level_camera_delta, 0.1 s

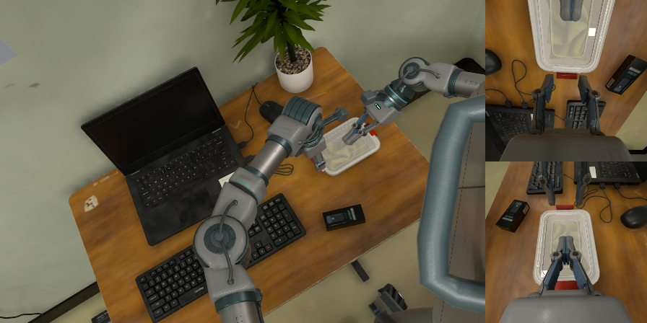R 55 1004 527, -74 55 -39, -48 -2 88, 0. L -38 992 477, 4 100 3, 48 1 -88, 45. Camera 1072, -20 88 43, 98 22 0

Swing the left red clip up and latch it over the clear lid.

R500518499501500496501 L500500502499500501500
